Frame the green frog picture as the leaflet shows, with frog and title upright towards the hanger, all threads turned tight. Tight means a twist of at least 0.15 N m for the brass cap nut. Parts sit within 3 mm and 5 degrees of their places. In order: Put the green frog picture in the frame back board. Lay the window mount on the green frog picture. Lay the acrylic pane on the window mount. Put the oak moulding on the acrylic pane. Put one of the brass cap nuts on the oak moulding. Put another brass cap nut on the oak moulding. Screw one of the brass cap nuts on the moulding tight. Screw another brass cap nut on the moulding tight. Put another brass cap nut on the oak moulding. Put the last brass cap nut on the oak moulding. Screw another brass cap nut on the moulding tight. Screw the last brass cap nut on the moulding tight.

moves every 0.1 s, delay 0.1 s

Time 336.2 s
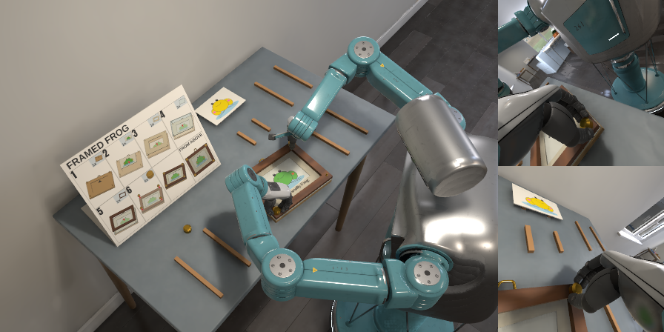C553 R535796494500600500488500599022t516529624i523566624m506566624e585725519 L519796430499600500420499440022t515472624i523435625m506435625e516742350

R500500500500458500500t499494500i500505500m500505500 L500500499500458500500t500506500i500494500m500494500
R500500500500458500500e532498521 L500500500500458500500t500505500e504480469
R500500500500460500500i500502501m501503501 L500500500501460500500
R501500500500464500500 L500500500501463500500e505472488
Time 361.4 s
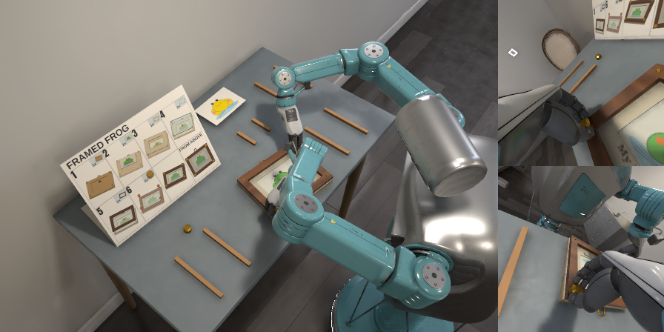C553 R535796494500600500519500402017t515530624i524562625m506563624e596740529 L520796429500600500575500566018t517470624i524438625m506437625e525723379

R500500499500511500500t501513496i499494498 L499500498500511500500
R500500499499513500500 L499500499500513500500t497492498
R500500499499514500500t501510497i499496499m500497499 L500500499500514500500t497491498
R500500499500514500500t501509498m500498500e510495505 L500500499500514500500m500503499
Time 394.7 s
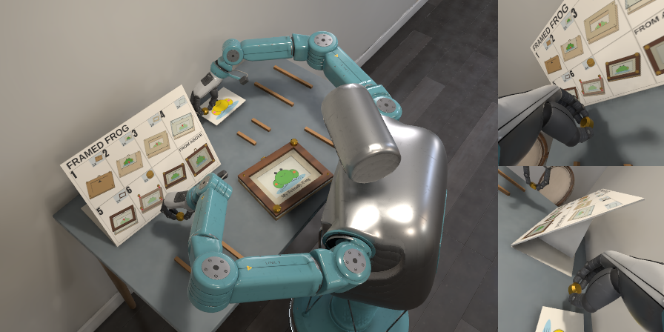C553 R465786521494600497415493448017t515530624i524563625m506562624e558739540 L449787420493600501598507484017t515470624i523437625m506438625e480721344

R526498482499480500500 L496497500500482500500
R526499482499481500500e510501504 L496499500500482500500e498496520
R525499483499481499500 L496499501500482500500
R524499481500480499500 L496499500500481500500
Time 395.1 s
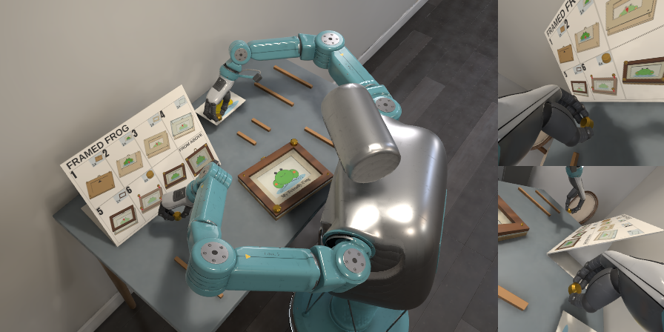C553 R476785514495600495433493426017t515530624i524563625m506562624e563739542 L447785420493600500599507512017t515470624i523437625m506438625e479720352

R523500481500481499500 L495500500500481500500
R521499480499481500500 L494499501500482501500
R520499479499481500500 L495499500499482501500
R518499477500481500500 L495500500499482500500
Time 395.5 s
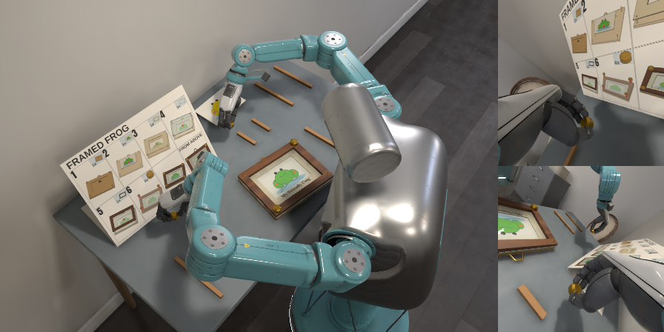C553 R486784505496600494457493410017t515530624i524563625m506562624e564741542 L445785420493600497592508539017t515470624i523437625m506438625e478721360

R516500474500481499500e493498497 L495500500500482500500e500501518
R516500471500481499500 L495499500500483500500e501500519
R515499469500481500500 L495499500500483500500
R513499466500481500500 L495499500500482501500
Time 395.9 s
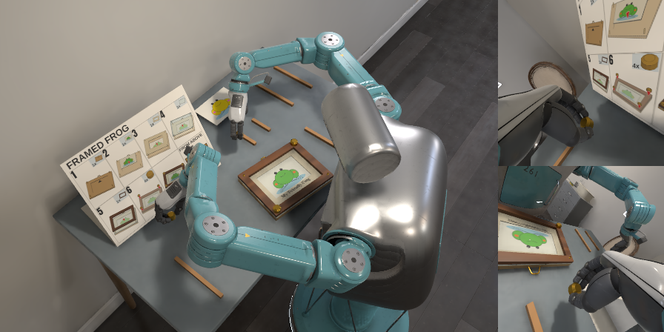C553 R493784492498600494485493401017t515530624i524563625m506562624e561741541 L443785420494600496578507562017t515470624i523437625m506438625e479722368

R511500464500481499500 L495500500500482501500e503500520
R509501463499481499500 L495500500500482500500t499490498e504498521
R507500462499482500500 L495499501500482500500e504501519
R505501461500482500500 L495499501500482500500e503505519
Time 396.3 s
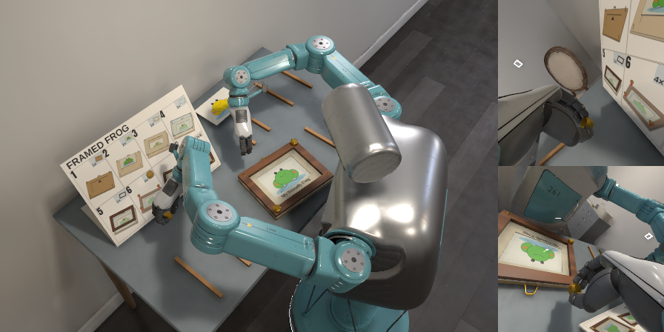C553 R497785474501600493517493402017t515530624i524563625m506562624e552741536 L440785420496600494555507583017t514470624i523437625m506438625e480723376

R505500461500481500500 L494499500500483500500
R505500461500481500500 L495499499500485500500
R505500461499481500500e472498475 L497500500500488501500
R505500461499481500500 L499500500500494501500
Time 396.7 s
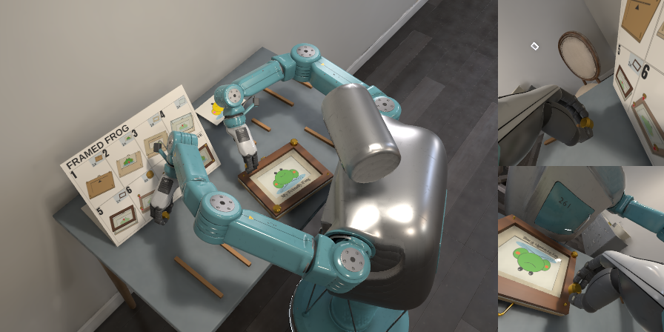C553 R499785459503600494541493409017t515530624i524563625m506562624e539741526 L439785420497600493538507592017t514470624i523437625m506438625e481726382

R505500461500482500500
R505501467500485500500 L500500500500500500500
R504500475500489500500
R502500487500494500500
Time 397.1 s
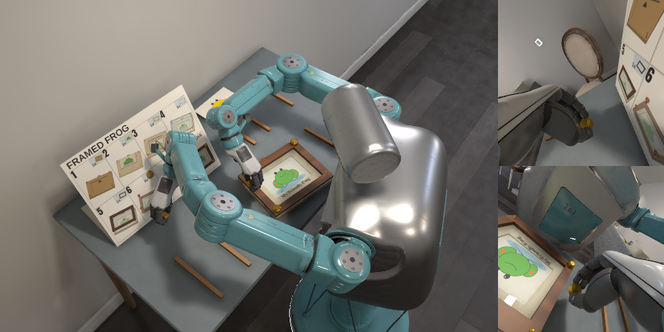C553 R501785445504600494561493421017t515530624i524563625m506562624e530742515 L439785420497600493536508593017t514470624i523437625m506438625e481726383

L500499500
R500500500t502509498i499493498
hold
B499500499
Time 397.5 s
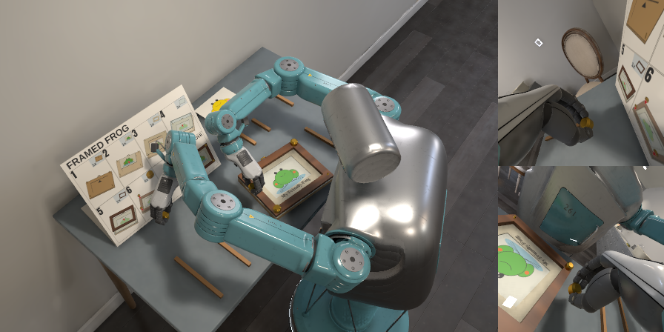C553 R501785444504600495562493422018t515530624i524563625m506562624e529742514 L439785420497600493537508593017t514470624i523437625m506438625e481726383

Lt502490497 B492498491
B479494475
B466490459
B456488446
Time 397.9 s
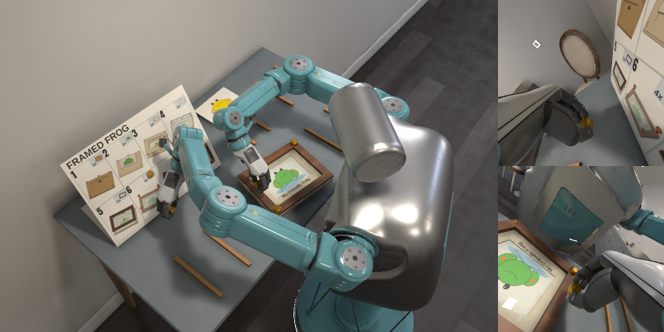C553 R516785452504600494554493416018t516530624i524563625m506562624e545742518 L452785434496600493545507589017t515470624i523437625m506438625e489726390

B449487438
B447487436
B449487439
B456489446
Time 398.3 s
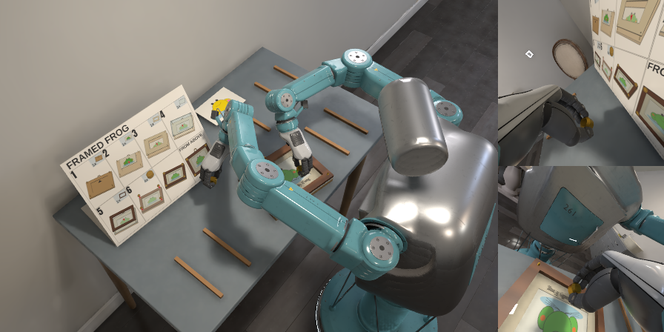C553 R546785462502600493539493408018t516530624i524563625m506562624e592742522 L480785455495600494560508580017t515470624i523437625m506438625e511726409

B466491458
B479495474
hold
hold
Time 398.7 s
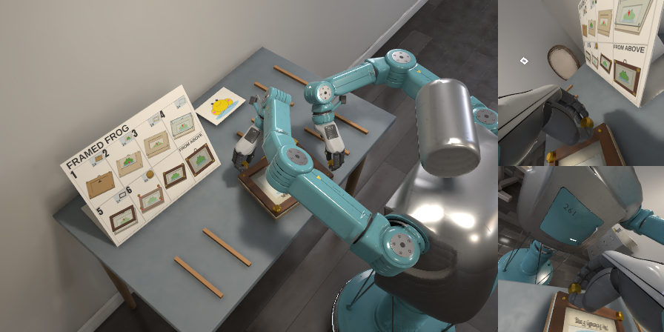C553 R562785465502600493531493405018t516530624i524563625m506562624e613742521 L495785464494600495566508574017t515470624i523437625m506438625e523726415

hold
hold
hold
L500500500
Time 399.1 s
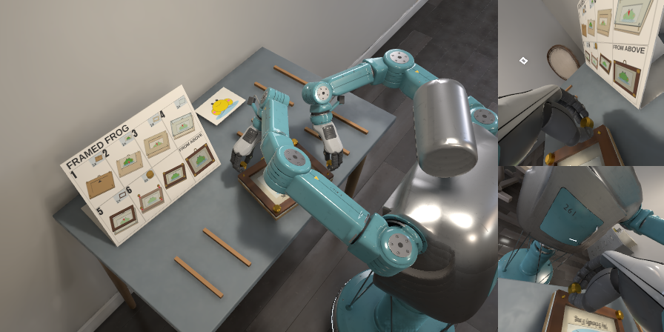C553 R561785465502600493531493405018t516530624i524563625m506562624e612742521 L495785464494600495566508574017t515470624i523437625m506438625e522726415

hold
hold
R500501500 L500501500
R500507499 L500507498
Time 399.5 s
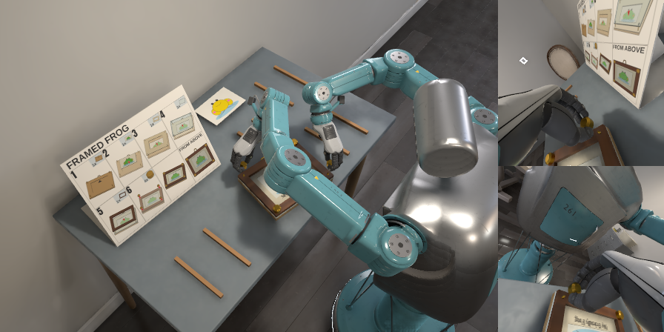C553 R561785465502600493531493405018t516530624i524563625m506562624e612742521 L495785464495600495566508574017t515470624i523437625m506438625e522726415

R500512498500499500500 L500512496500499499500
R500509498 L500509497
hold
L500500500t500490497i500505499m500504499
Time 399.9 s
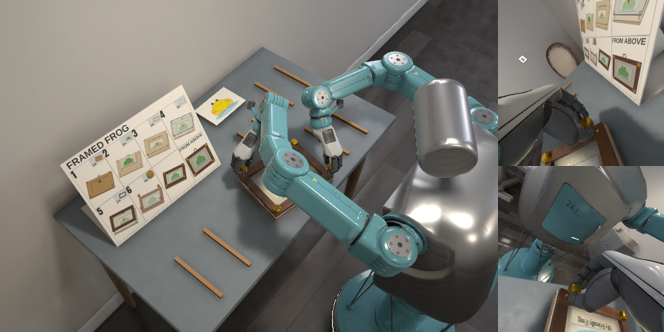C553 R561789464502600493532493406018t516530624i524563625m506562624e612744521 L495788463495600495566507575017t515470624i523437625m506438625e521728414

hold
hold
hold
hold
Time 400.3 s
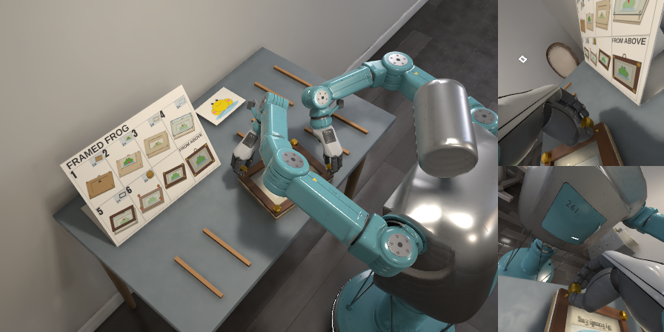C553 R561788464502600493532493406018t516530624i524563625m506562624e612744521 L495788463495600495566507575017t515469624i524437625m506437626e521728414

R500503500 L500503500
R499506499 L500506500
R499509499 L500509501
R499511499 L500511501
R499511499 L500511500
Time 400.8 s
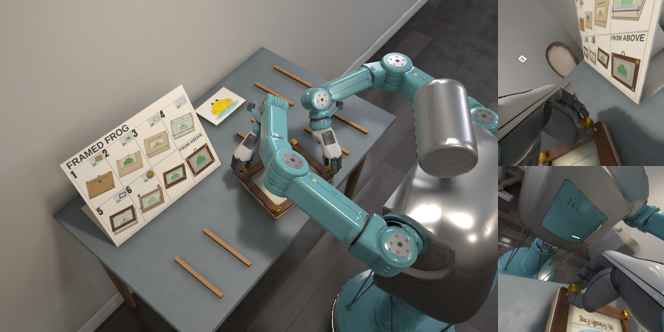C553 R561791464502600493532493405018t516530624i524563625m506562624e611746520 L495791463495600495566507575017t515469624i524437625m506437626e521730415

R499508499 L500508500
R500505500 L500505500
R500504500 L501504500
R500504500 L500503500
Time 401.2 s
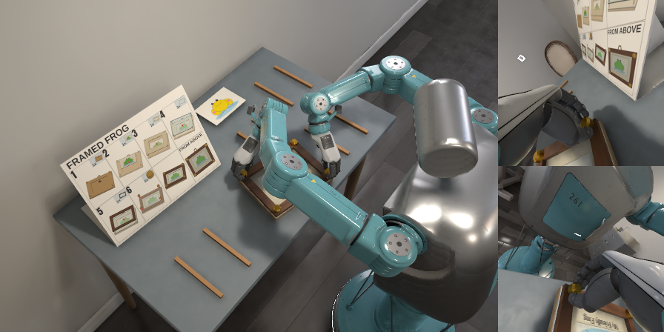C553 R561794464502600493532493405017t516530624i524563625m506562624e611747520 L495795463495600495566507575017t515469624i524437625m506438626e521732415

R500504500 L500503500t501491498m500506498
hold
hold
hold
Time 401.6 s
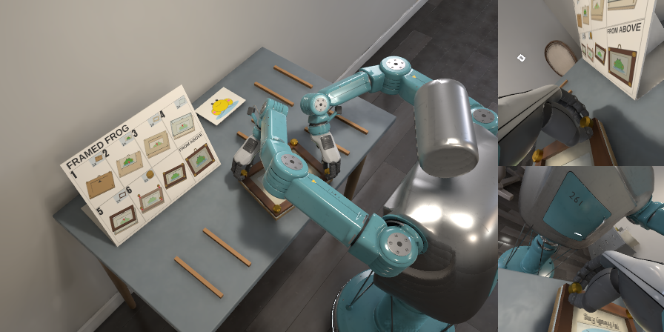C553 R561795464502600493532493405017t515530624i524563625m506562624e611748520 L495795463495600495566507575017t515469624i524437625m506438625e521732415

R499502501 L499502501
R499501502 L499501502
R499501501 L499501501
Rt500508498i499494499m500498500 L499501499
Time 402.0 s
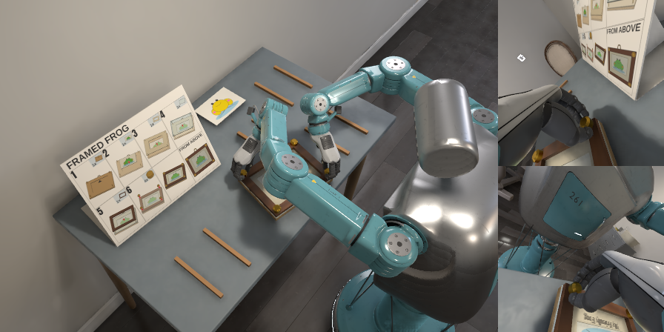C553 R560795464502600493532493405017t516530624i524563625m506562624e611748520 L495795464495600495566507575017t515469624i524437625m506438625e521732415

R499500498t500506499i500495499m500499500
R500500498 L500500498
R501500498 L501500498
L502501499
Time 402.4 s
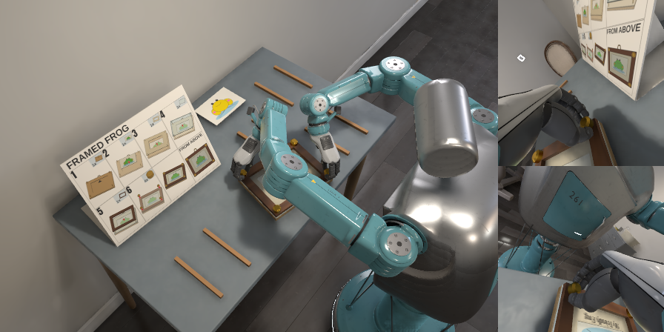C553 R560795464502600493532493405018t515530624i525563626m506562625e611748520 L495795463495600495566507575017t515470624i524437625m506439625e520732415

R502501499
R502501500 L502501501
R501500501t501508498 L501500502t502491498m500504498
R501500502t502509498 L500501502
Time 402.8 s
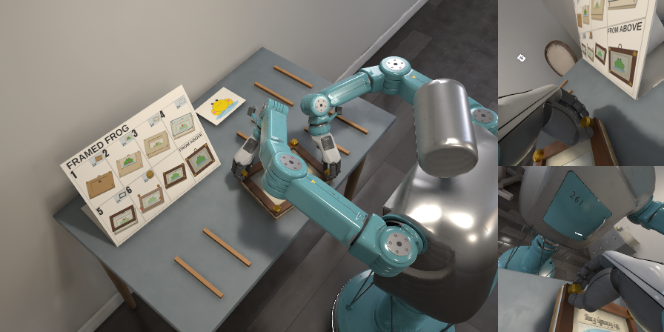C553 R561795464502600494532493405018t515529625i525562625m506562625e611748520 L495795463495600495566507575017t515469624i524437625m506439625e521732415

R500501502t502507498
R499501501t502505499i499497499m499500500 L499500501t501491498
L498500501m500503499
R498500500t502506499i499496499m500499500 L498500500
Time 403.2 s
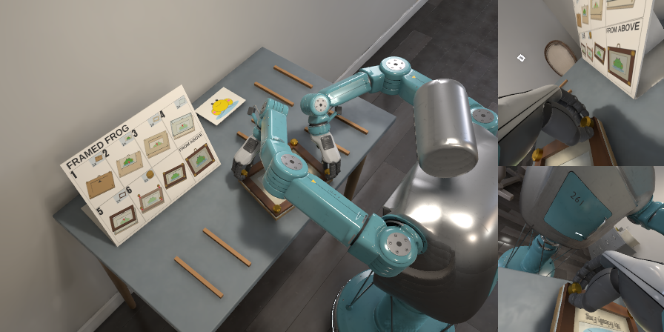C553 R561796464502600493532493406018t515530624i524563626m506562625e611748520 L495795464496600495566507575017t516470624i524437625m506439625e521732415

R499501499t501506498 L499500499
Rt501507498i499493498m500498499 L500501499
R500500499 L500501499
R500500499t501508498m500498499 Lt501492498i499504499
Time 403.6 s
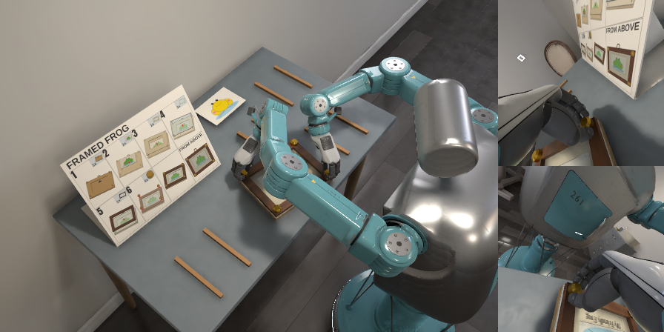C553 R561796464502600493532493405017t516530624i525563626m506562625e611748520 L495795463495600495566507575017t515470624i524437625m506439625e521732415

hold
hold
Lm500502499
hold
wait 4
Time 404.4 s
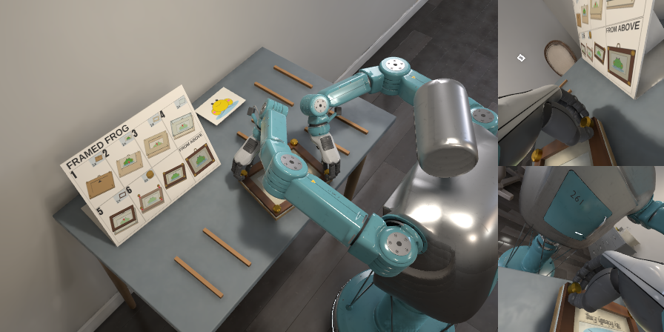C553 R561796464502600493532493405017t516530624i525562625m506561624e611748520 L495796463495600495566507575017t515470624i524437625m506439625e521732415

hold
Rt500504499i499497499m500499500 Lt500496499i499502499m500501499
Rt500501500i500499500m500500501 Lt499500500i500501500m500501500
R500500499502499501500t500499500i500501500m500501500 L499501500501500499500t500501500i500499500m500499500
R501500499504499501500t499502500i499500500m500501501 L498501500503500498500t500498500i500501500
R501501499504500501500 L498501500504500497500m500499500
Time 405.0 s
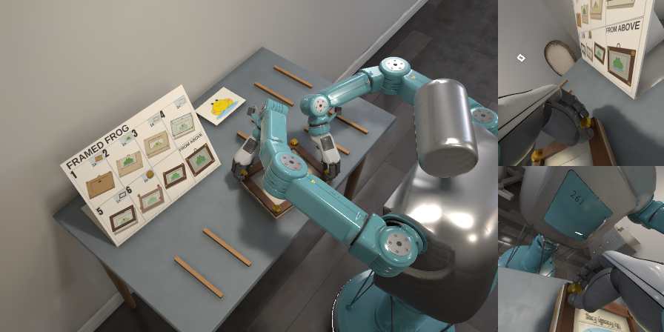C553 R561796464501600496533496406020t515528625i524564626m506562625e611747520 L495796463497600497566505575020t515472625i524437625m506437625e520732414

R501501499504500501500t499504500 L498501500504500497500t500496499i500501500
Lt501495499
Lt502495499
Rt501505499 Lt502495499
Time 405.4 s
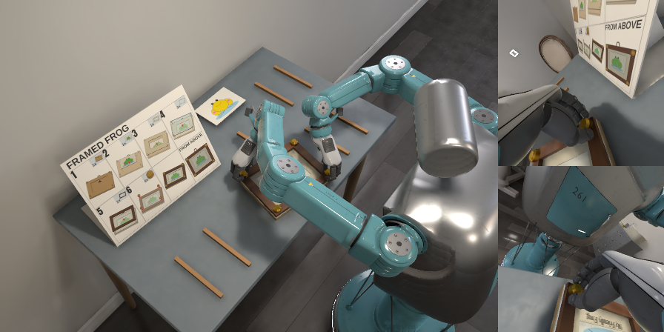C553 R561796464500600500533500406019t514529625i524563626m506563626e611747520 L494796464500600500566500575020t514472625i524437625m506437625e519732412

R500500500500502500500 L499501500500502500500t502494499
R500500500500512500500i500499500 L499501499500512500500t503494499m500501500
R501500500500524500500i500498499 L499500499500524500500t503494499
R501500500500535500500t502505498e526494518 L499500499500534500500t503493499
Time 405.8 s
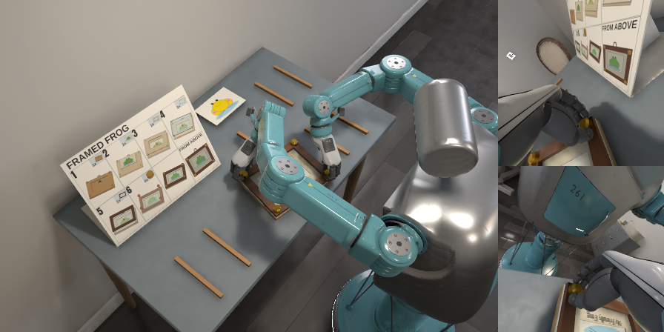C553 R561796464500600500521500402019t514530625i524564626m506563626e615747523 L494796464500600500575500566019t515471625i524437625m506436625e516731409

R500500499500542500500m500500499 L499500500500541500500e486486471
R500500499500544500500 L499500499500544500500m500502500
R501500499500544500500t503506499 L499500498500544500500t499493498
R501500499499542500500t502504500i500499500 L499500498499542500500t497493498e488494464
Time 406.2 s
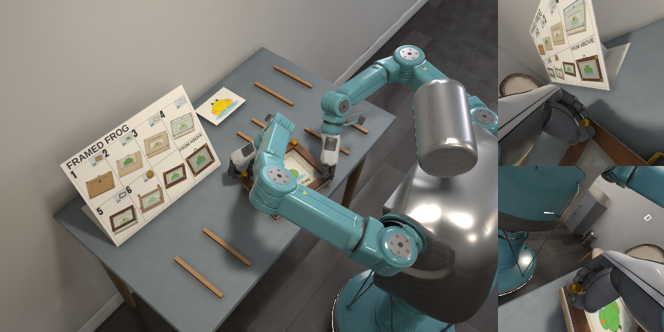C553 R561796464501600501460501408018t514530624i524563625m506563625e626741529 L494796464500600500599500512018t519470625i524437625m506437626e510726395

R501499499499539500500t502506499i499498499m500498499 L499500498499539500500t496493498m500501499
R501500499500537500500t502509498i499496499m500496499e506491502 L499500498500538500500t495493498
R500500499500538500500 L498500498500538500500t494493498
R500500499500540500500t503507498 L498500498500540500500t494493498e494502467
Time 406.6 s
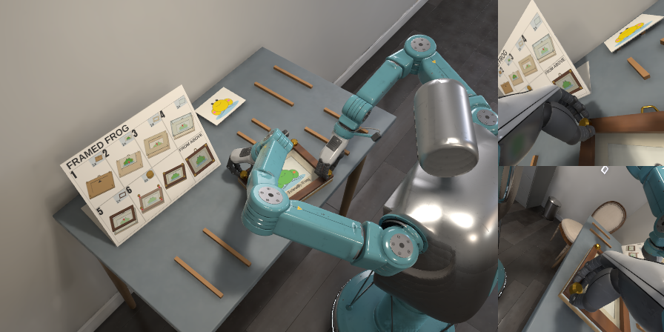C553 R561796464501600500413501451017t513531624i524563625m506563625e629736530 L495796464500600500586500448017t518470625i524437625m507437625e506726381

R500500499500542501500t503506498i500497499m500497499 L498500498500542499500t494493498
R499500499500543501500t503505499 L497501498500542499500t494493498
R499499499500540501500 L497500499500539500500t494493498e498504484
R499499499501536500500t503507499 L497500499501536500500
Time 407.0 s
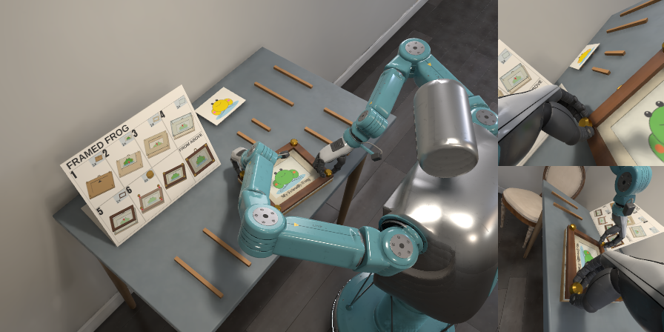C553 R561796464500600499401500510018t513530624i524563625m506563625e620739526 L495796463500600499541499409017t515469624i524437625m507436626e505727372

R499499499501534500500 L497500500501535500500t495493498
R499500500501535500500t502506498e469502478 L498500501501535500500m499503499
R500500500500536500500t502505499e470498475 L498500501500536500500e497533504
R500500500500539500500t501504499i499498500m500498499e469485471 L498499501500539500500t497493498m500504499
